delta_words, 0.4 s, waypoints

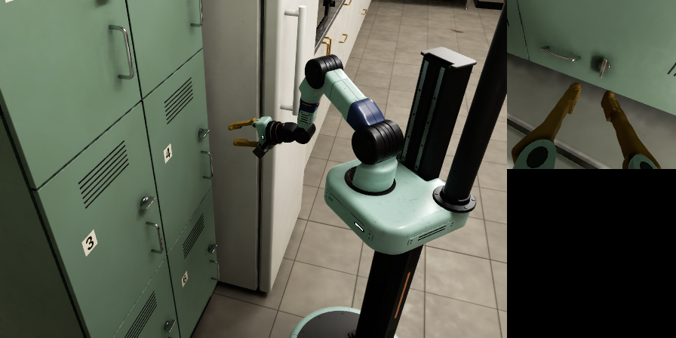R -49 689 1138, -85 30 44, -27 -95 14, 36. Camera 1597, 0 58 81, 100 0 0

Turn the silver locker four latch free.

R left 44 down 8 tipaway 7 ccw 9 tipleft 16
